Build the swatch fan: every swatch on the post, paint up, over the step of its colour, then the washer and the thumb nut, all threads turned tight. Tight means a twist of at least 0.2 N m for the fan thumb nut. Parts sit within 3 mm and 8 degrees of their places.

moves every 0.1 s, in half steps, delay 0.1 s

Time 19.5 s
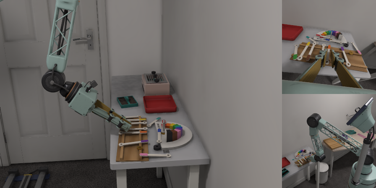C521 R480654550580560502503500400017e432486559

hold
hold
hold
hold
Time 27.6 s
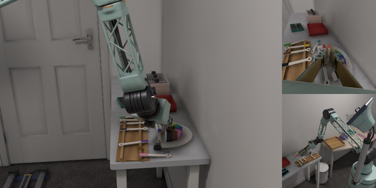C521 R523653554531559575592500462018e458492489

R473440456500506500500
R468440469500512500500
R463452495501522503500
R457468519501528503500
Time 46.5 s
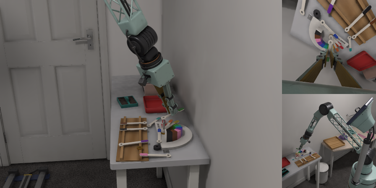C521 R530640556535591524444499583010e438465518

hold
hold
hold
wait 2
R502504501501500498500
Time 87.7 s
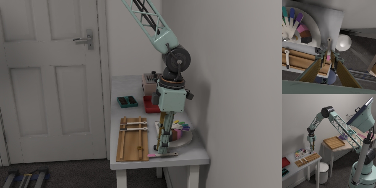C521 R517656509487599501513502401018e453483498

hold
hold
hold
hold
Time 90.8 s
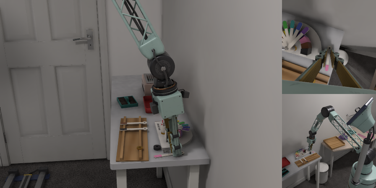C521 R530662513517599504523500403012e451480500

hold
hold
R500500500500500500497
hold
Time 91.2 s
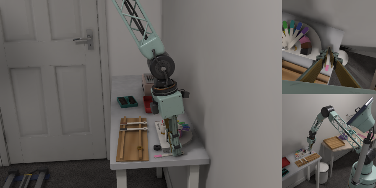C521 R530662513517599504523500403011e451480500

hold
R500494500500496500500
R500486500500492500500
R499476502500484500500
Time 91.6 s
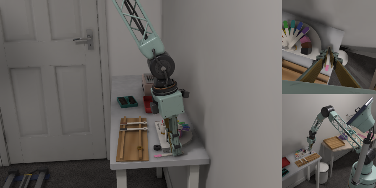C521 R529661513517599504525500403010e451480500

R500472504499476502500
R499472506498468504500
R498476510498464504500
R498478514499462502500
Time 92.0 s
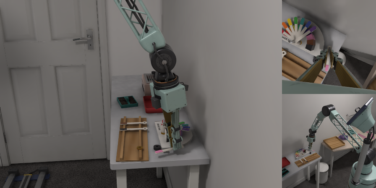C521 R529655514514599506544499410010e449476499

R499478517501462503500
R499480517501462503500
R499482517499462502500
R498482521499462502500
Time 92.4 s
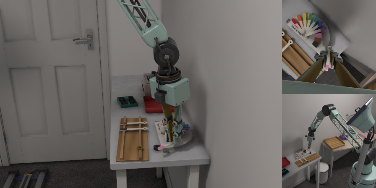C521 R529651517511599510568500426010e448474499

R498482521498462504500
R498484521499462502500
R497486523499462502500
R497486523497464501500
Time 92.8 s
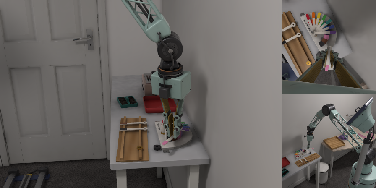C521 R528647522506599511586500449010e447474501

R499488523497462501500
R496488524497462501500
R497490523497462501500
R499490523497462501500
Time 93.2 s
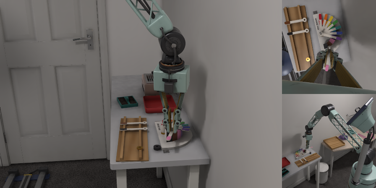C521 R528644527503599510597500476010e446473504

R496490524499462502500
R496490524500462500500
R498490525498462499500
R498492525498464499500
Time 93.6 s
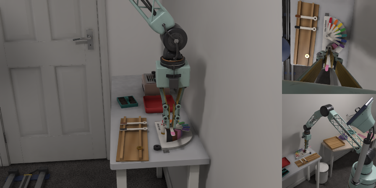C521 R527642532500600509600500505010e446474507

R498494525497464501500
R496494524498462499500
R497494527498462499500
R495496526498462499500
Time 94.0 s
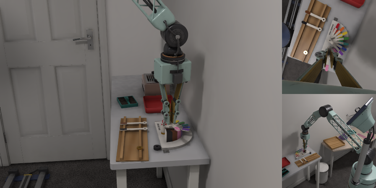C521 R526641538498600507594500533010e445474512

R498496525498462499500
R497498527498462499500
R497500527499464497500
R497504523499466497500
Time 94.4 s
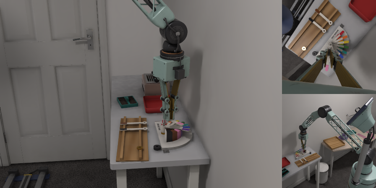C521 R526640544497600504581500559010e445475516

R497506516498468499500
R499506513498476499500
R499506508500486500500
R498502504501494498500
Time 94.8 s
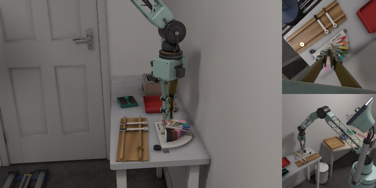C521 R525641547497600502567500574010e444476520

hold
R500500500500500500500
hold
hold
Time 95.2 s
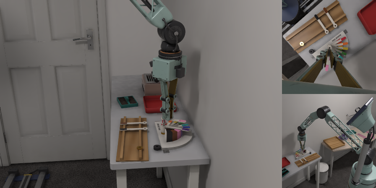C521 R525641547498600502566500575010e444476520

hold
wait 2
R500504500
R500508500
R500510500
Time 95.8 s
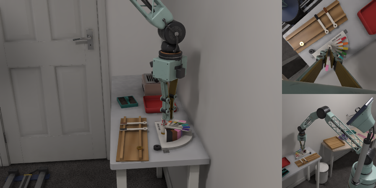C521 R525641547497600502566500575010e444477520

R499510502
R499512502
R497516503
R497516503
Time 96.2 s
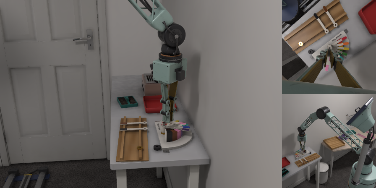C521 R525644547498600502566500575010e445478520

R497514503
R497510503
hold
hold
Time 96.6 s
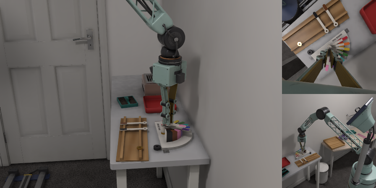C521 R525646547498600502566500575010e446480521

R501512498510500513500
R504520495518500523500
R503522497516500518500
R500510500509500504506
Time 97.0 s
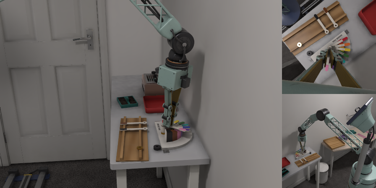C521 R526649547487599509566502575011e450486517

hold
hold
hold
hold
